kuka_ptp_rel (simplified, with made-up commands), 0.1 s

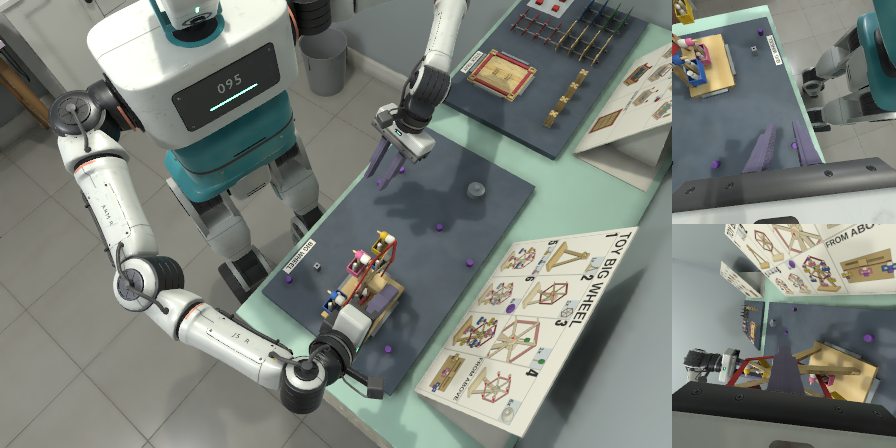R joints 74 14 -64 42 -58 83 8, 570 28 186, -22 84 -50, 12 -48 -87, 0. L joints 92 74 -100 128 -76 67 -36, 327 202 114, -7 -40 -91, -99 -6 11, 32. Torso joints 361. Base. Camera 744 -178 972, -39 24 -89, 60 80 -5

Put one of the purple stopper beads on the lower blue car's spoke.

R: PTP_REL {A1 -0.02, A2 0.04, A3 0.01, A4 0.05, A5 0.01, A6 0.00, A7 0.00}
L: PTP_REL {A1 -2.00, A2 2.72, A3 -0.41, A4 -0.49, A5 1.31, A6 -0.89, A7 -10.59}
